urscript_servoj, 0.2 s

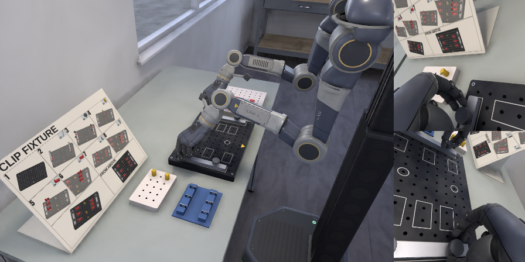R joints 7 19 -18 80 35 -75 -54, 487 -64 36, 0 0 -100, 46 89 0, 29, tips 14 25 124, 24 69 125, 6 68 125, -10 40 65, -22 39 59. L joints 0 8 -8 91 -28 -76 53, 488 236 35, 0 -1 -100, -73 -69 0, 29, tips 15 -25 125, 24 -69 125, 6 -69 125, -10 -41 66, -22 -40 59. Torso joints 724. Base. Camera 196 962 709, 28 -76 -59, -94 -35 1
servoj([0.1305, 0.3278, -0.3161, 1.3934, 0.6098, -1.3069, -0.9409]) # right
rq_move(179) # right
set_thumb([0.014, 0.025, 0.124]) # right
set_index([0.024, 0.069, 0.125]) # right
set_middle([0.006, 0.068, 0.125]) # right
set_ring([-0.010, 0.040, 0.065]) # right
set_little([-0.022, 0.039, 0.059]) # right
servoj([-0.0057, 0.1455, -0.1382, 1.5902, -0.4829, -1.3296, 0.9279]) # left
rq_move(177) # left
set_thumb([0.015, -0.025, 0.125]) # left
set_index([0.024, -0.069, 0.125]) # left
set_middle([0.006, -0.069, 0.125]) # left
set_ring([-0.010, -0.041, 0.066]) # left
set_little([-0.022, -0.040, 0.059]) # left
set_torso([0.724])
set_base([0.000, 0.000, 0.0000])

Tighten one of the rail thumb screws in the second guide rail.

servoj([0.1547, 0.5058, -0.3725, 1.1683, 0.8048, -1.5041, -1.3628]) # right
set_index([0.024, 0.068, 0.125]) # right
set_little([-0.021, 0.039, 0.059]) # right
servoj([-0.1074, 0.2940, -0.1364, 1.4185, -0.6041, -1.6189, 1.4029]) # left
set_middle([0.006, -0.068, 0.126]) # left
set_ring([-0.010, -0.040, 0.066]) # left
set_little([-0.022, -0.039, 0.060]) # left
